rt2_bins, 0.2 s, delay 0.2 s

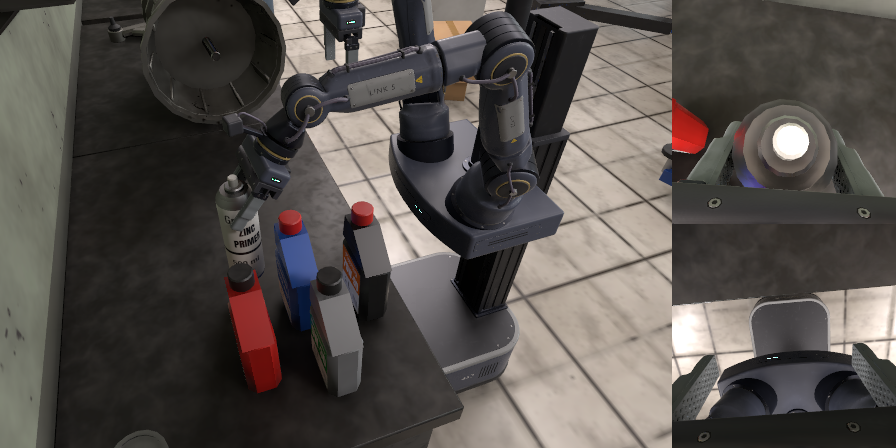R 378 9 315, 0 0 -100, 0 -100 0, 110. L 652 234 202, 62 4 -78, 6 -100 0, 65. Camera 695 876 751, -24 -69 -69, -94 34 0

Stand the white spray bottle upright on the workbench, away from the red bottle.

0 128 128 128 128 128 128 0 102 111 124 128 127 122 129
